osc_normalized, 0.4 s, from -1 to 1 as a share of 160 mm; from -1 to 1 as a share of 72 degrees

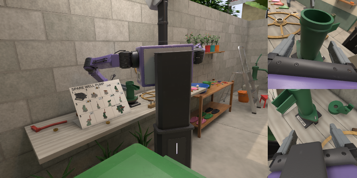R 484 -2 989, 0 77 -64, 100 0 0, 94. L 465 214 965, -21 -93 -29, -97 23 -1, 94. Base. Camera -929 364 1282, 96 -16 -23, -17 -98 -5

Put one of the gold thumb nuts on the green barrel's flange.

[0.000, 0.000, 0.000, 0.000, 0.000, 0.000, -1.00, 0.000, 0.000, 0.000, 0.000, 0.000, 0.000, -1.00, 0.000, 0.000, 0.000]
